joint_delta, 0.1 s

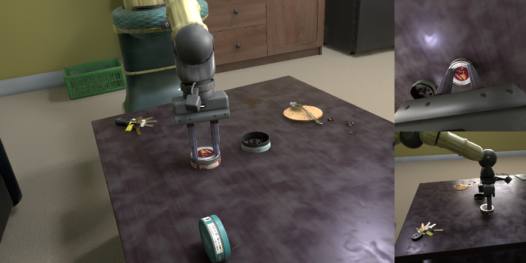R joints -2 85 -11 32 12 60 3, 762 -14 36, 8 -2 -100, -13 -99 0, 34. Torso joints 358. Camera 1437 -159 419, -88 17 -44, 24 96 -11

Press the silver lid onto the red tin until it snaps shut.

R500517499487499497502501 T499
